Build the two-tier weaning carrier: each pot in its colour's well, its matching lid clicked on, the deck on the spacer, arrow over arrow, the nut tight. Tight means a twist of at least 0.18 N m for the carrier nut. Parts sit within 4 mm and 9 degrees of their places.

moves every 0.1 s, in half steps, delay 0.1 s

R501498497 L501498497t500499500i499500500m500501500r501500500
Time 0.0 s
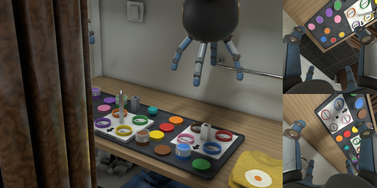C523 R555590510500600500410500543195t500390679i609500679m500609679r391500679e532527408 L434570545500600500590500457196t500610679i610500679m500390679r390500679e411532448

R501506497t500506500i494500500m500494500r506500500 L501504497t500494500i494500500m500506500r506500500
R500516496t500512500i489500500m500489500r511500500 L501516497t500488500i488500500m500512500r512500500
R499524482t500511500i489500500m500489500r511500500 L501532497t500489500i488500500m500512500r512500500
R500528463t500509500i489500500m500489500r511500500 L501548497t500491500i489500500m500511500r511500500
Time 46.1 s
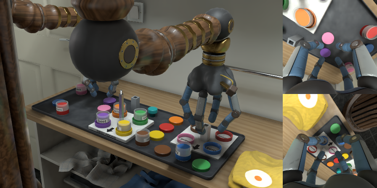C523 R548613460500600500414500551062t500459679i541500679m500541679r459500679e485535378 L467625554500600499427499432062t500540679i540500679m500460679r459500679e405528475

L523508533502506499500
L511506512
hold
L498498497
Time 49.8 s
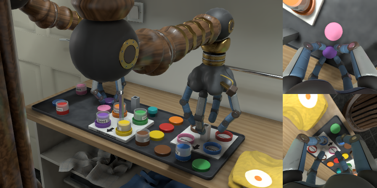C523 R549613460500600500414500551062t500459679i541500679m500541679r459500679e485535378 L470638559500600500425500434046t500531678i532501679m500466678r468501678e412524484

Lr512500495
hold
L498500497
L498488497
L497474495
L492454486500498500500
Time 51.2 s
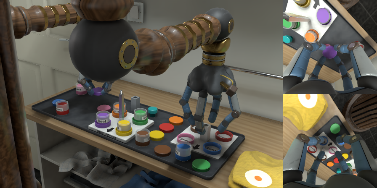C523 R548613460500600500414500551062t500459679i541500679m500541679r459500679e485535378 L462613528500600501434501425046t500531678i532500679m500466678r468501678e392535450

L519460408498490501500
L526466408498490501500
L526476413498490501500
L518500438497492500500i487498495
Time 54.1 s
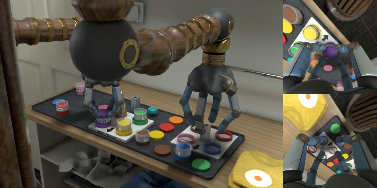C523 R548613460500600500414500551062t500459679i541500679m500541679r459500679e485535378 L470625504500600500442500419046t500531678i532500678m500466678r467501678e388535441

L496508498i474499487m501524488r526499487
L496510498t500485493
L496514498
L496516498
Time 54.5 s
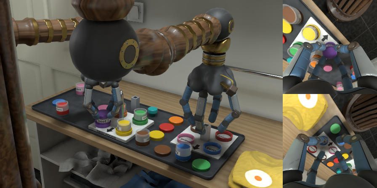C523 R549613460500600500414500551062t500459679i541500679m500541679r459500679e485535378 L469625504501600500442500419044t500531678i532500678m500467678r468501678e388535441

hold
Lt500483492i474500487m500524488
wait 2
L498506497
L498500497501500502500t500487494i480499491m500518492r520499491
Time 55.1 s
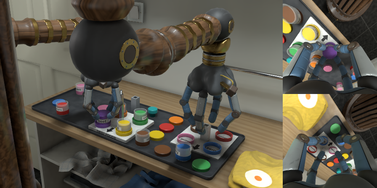C523 R549613460500600500414500551062t500459679i541500679m500541679r459500679e485535378 L469626504501600500442500419044t500531678i531501678m500467677r468501678e388535441

L498500497t500496498i493500497m500507497r507500497
Lt500501500i501500500m500499500r499500500
Lt500501500
Lt500502500i501500500m500499500r499500500
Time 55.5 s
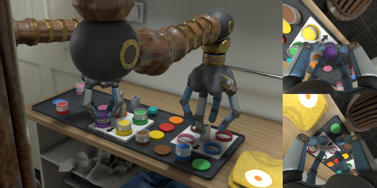C523 R549613460500600500414500551062t500459679i541500679m500541679r459500679e485535378 L469625504500600500442500419048t500533678i533500678m500465678r466501678e388535441

L497500500t500502500i502500500m500499500r498500500
Lt500506500i506500500m500495500r495500500
Lt500506500i507500500m500493500r494499500
Li505500500m500495500r496499500
Lm500499500
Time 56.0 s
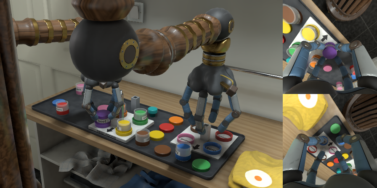C523 R549613460500600500414500551062t500459679i541500679m500541679r459500679e485535378 L469626504500600500442500419059t500539678i539500678m500460678r461501678e388535441

Lm500501500
Lm500501500
Lm500500501
Lt500501501
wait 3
R510498490 L499486498
R523498481 L499468498t500501500i501500501m500499500r498500501
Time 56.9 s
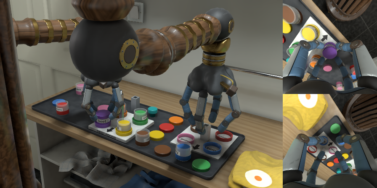C523 R549613460500600500414500551062t500459679i541500679m500541679r459500679e485535378 L469625504500600500442500419062t500541679i540500678m500459679r460500678e388535441

R540498469 L499448498500506500500
R550498460 L499432498500512500500i501500500r499500500
R545498466 L501414492498518501500
R528498478 L508410480498522501500
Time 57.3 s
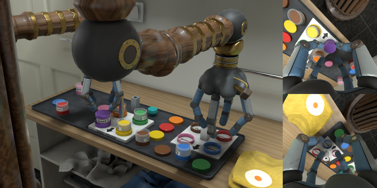C523 R558612453500600500414500551062t500459679i541500679m500541679r459500679e486535378 L469612504500600501437501423064t500541679i541500679m500459679r459500679e387535439

R514498488 L525440455498526501500
R504498495502500499500 L540480432498526501500
L553514426500526500500
L562538432500526500500
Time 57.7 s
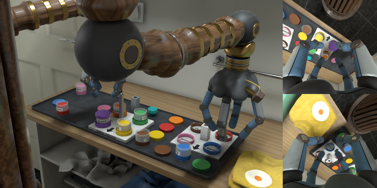C523 R561612451500600501414499551062t500459679i541500679m500541679r459500679e486535378 L476602493500600500423500436064t500541679i541500679m500458679r459500679e388535439

L573548448500526500500
L583548466499526498500
L585550479499526498500
L578554486499526498500
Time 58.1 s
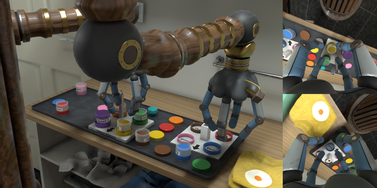C523 R561612451500600501414500551062t500459679i541500679m500541679r459500679e486535378 L496615483499600501411499455064t500541679i541500679m500458679r459500679e399534448

L549548493499520498500
L519538496500512497500
L502522499499506496500
hold
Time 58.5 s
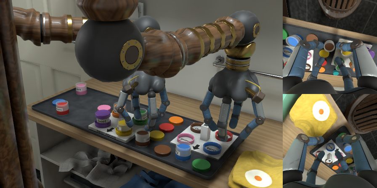C523 R562613451500600501414500551062t500459679i541500679m500541679r459500679e486535378 L503623482499600501406499465064t500541679i541500679m500458679r459500679e405533453

hold
hold
L500500500
hold
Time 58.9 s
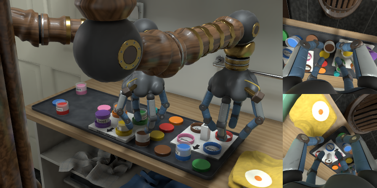C523 R561612451500600501414500551062t500459679i541500679m500541679r459500679e486535378 L503623482500600500406500465064t500541679i541500679m500458679r459500679e405533453

hold
hold
hold
hold
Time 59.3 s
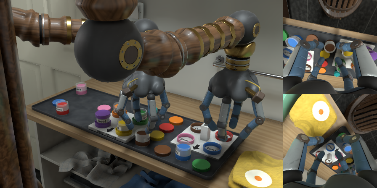C523 R561612451500600501414500551062t500459679i541500679m500541679r459500679e486535378 L503623482500600500406500465064t500541679i541500679m500458679r459500679e405533453

L496498501
hold
L496500501
hold
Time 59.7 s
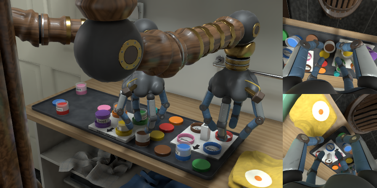C523 R561612451500600501414500551062t500459679i541500679m500541679r459500679e486535378 L503624482500600500406500465064t500541679i541500679m500458679r459500679e405533453

hold
hold
L497508492500506500500
L496520488500510500500
L496528491500508500500
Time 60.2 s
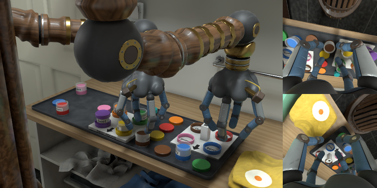C523 R561612451500600501414500551062t500459679i541500679m500541679r459500679e486535378 L503625481500600500405500468064t500541679i541500679m500458679r459500679e405533453

L496530498
L497524500
L497514500
L496506498
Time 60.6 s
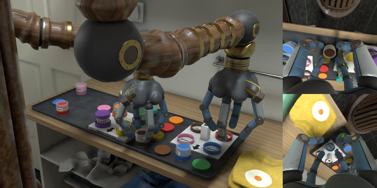C523 R561612451500600501414500551062t500459679i541500679m500541679r459500679e486535378 L503631481500600500404500470064t500541679i541500679m500458679r459500679e406533454

hold
hold
hold
Lt500493500i495500500m500506500r505500500
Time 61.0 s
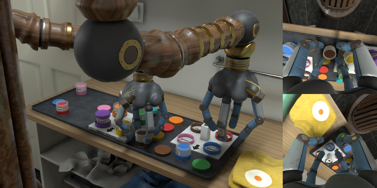C523 R561612451500600501414500551062t500459679i541500679m500541679r459500679e486535378 L502632480500600500404500470064t500541679i541500679m500458679r459500679e406533453

Lt500488500i489500500m500512500r511500500
Lt500488500i488500500m500512500r512500500
Lt500494500i495500500m500506500r505500500
Li498500500r501500500
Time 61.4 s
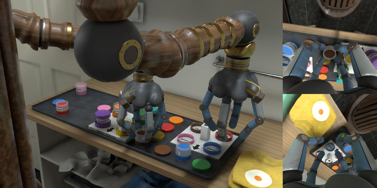C523 R561612451500600501414500551062t500459679i541500679m500541679r459500679e486535378 L502632480500600500404500470043t500530680i532500679m500468680r468500679e406533453

Lt500495497i495500497m500507496r505500497
Lt500492496i490500495m500512494r511500495
Lt500491496i489500495m500513494r512500495
Lt500490495i488500494m500514493r513500494
Lt500489495i486500494m500516493r514500494
hold
Lt500488494i485500493m500517492r515500492
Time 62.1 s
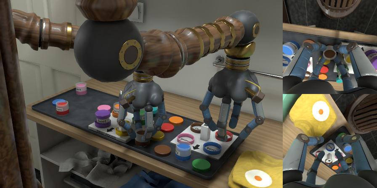C523 R561612451500600501414500551062t500459679i541500679m500541679r459500679e486535378 L502632480500600500404500470039t500529679i529500678m500470678r471500678e406533453

Lr515500493
L497492500
L497480500
L497462500
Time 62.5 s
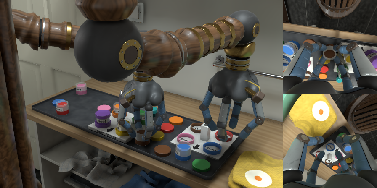C523 R561612451500600501414500551062t500459679i541500679m500541679r459500679e486535378 L502630480500600500404500470039t500528678i529500678m500470678r471500678e405533453

L497442500
L488428504
L470422509
L446434514
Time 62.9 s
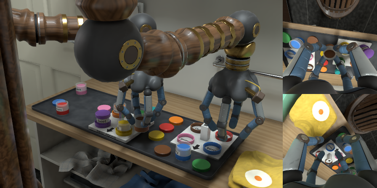C523 R561612451500600501414499551062t500459679i541500679m500541679r459500679e486535378 L500615481500600500404500471039t500528678i529500678m500470678r471500678e400534449

L422456518
L409478523
L404492527
L405498535
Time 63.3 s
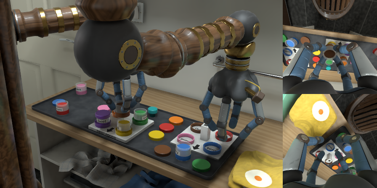C523 R561612451500600501414499551062t500459679i541500679m500541679r459500679e486535378 L481609486501600500404501471039t500528678i529500678m500470678r471500678e388535439

L410500546
L420502557m500518492r516500493
L431502569
L443500579
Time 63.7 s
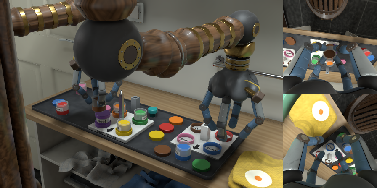C523 R561612451500600501414500551062t500459679i541500679m500541679r459500679e486535378 L462609501500600500404500471039t500528678i529500678m500470678r471500678e382535434

L456500587
L463504590
L469510591
L475526582
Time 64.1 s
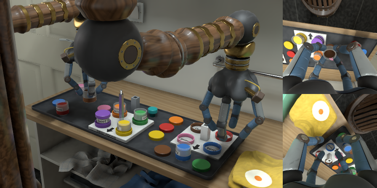C523 R561612451500600501414500551062t500459679i541500679m500541679r459500679e486535378 L455610519500600499404500471039t500528678i529500678m500470678r471500678e386535441

L479550567
L485566545
L492570520
L495560503
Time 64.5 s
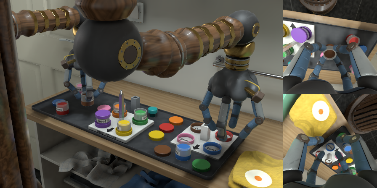C523 R561612451500600501414500551062t500459679i541500679m500541679r459500679e486535378 L452626530500600499404499470039t500528678i529500678m500470678r471500678e391535449

L498544497
L499528496
L500516497
L499508498
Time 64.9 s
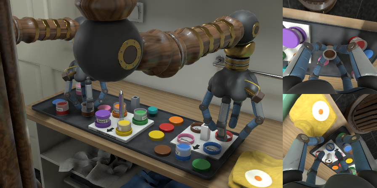C523 R561612451500600501414500551062t500459679i541500679m500541679r459500679e486535378 L452632530500600500404500470039t500528678i529500678m500470678r471500678e391535450

L499502498i486500494r515499493
hold
hold
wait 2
L500498497
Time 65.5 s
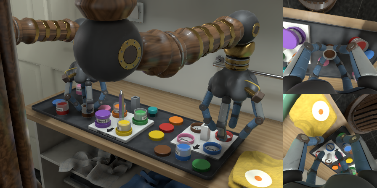C523 R561612451500600501414500551062t500459679i541500679m500541679r459500679e486535378 L452632530500600500404500470039t500528678i530500678m500470678r471500678e391535450

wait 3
Lt500494497i493500497m500509496r507500497
Lt500501500i499500500m500501500r501500500
Li501500500m500499500r499500500
Lt500501500i502500500m500498500r499500500
Lt500502500m500498500r498500500
Lt500502500i502500500m500498500r497500500
Lt500506500i506500500m500495500r494500500
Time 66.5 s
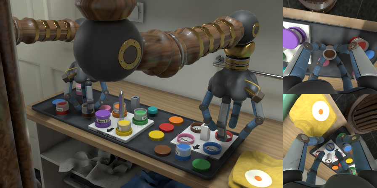C523 R561612451500600501414500551062t500459679i541500679m500541679r459500679e486535378 L452632530500600500404500470046t500532679i532500678m500467679r468500678e391535450

Lt500506500
hold
Li502500501
hold
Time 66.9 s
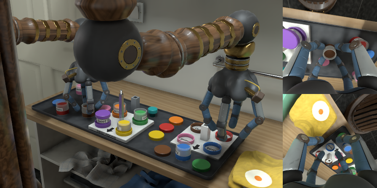C523 R561612451500600501414500551062t500459679i541500679m500541679r459500679e486535378 L452632530500600500404500470056t500538679i538500679m500462679r463500678e391535450

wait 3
R489502505500504500500 L499484498t500503500i503500500m500497500r497500500
R479504515500510500500 L496468501
R466506524500516500500 L484454509
R455508534500522500500 L471448521
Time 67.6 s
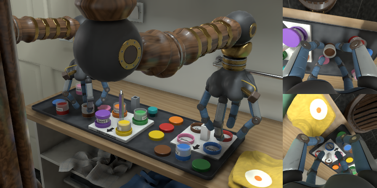C523 R557613455500600501418500558062t500459679i541500679m500541679r459500679e486535378 L451626531500600500404500471061t500540679i541500679m500460679r460500678e390535448

R442512543500526500500 L447454540
R435516551500530500500 L426464555
R433516555500534500500 L418470561
R432514556500534500500 L418474561
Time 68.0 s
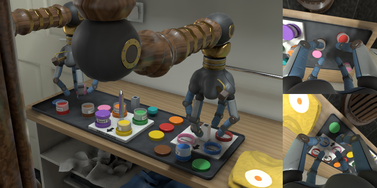C523 R546617464500600500431500573062t500459679i541500679m500541679r459500679e486535380 L439618540500600500404500471062t500540679i541500679m500460679r460500678e389535449

R432514553500532500500 L426478555
R433516550501532502500 L437480547
R433516550503534500500 L456484531
R434514552503532500500 L472490520
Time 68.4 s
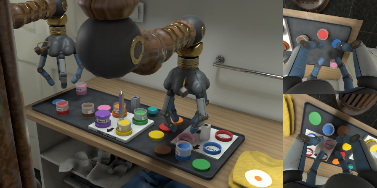C523 R530620476500600499453501588062t500459679i541500679m500541679r459500679e487535383 L424613552500600500404500470062t500540679i541500679m500460679r460500678e389535454

R434516552501532502500 L487494509
R437518549501532502500 L496496501
R455516537503524500500 L499498498
R472512520501516502500
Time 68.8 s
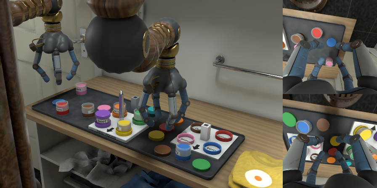C523 R516624488501600499475501597062t500459679i541500679m500541679r459500679e491535389 L421612554500600500404500470062t500540679i541500679m500460679r460500678e390535455

R486506508501508502500
hold
R500500497
hold
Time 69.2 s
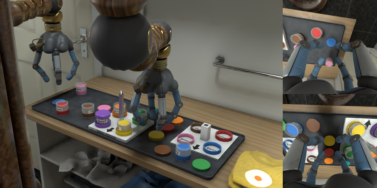C523 R514626490500600500481500598062t500459679i541500679m500541679r459500679e491535390 L421612554500600500404500470062t500540679i541500679m500460679r460500678e390535455

hold
hold
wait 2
R502498496
hold
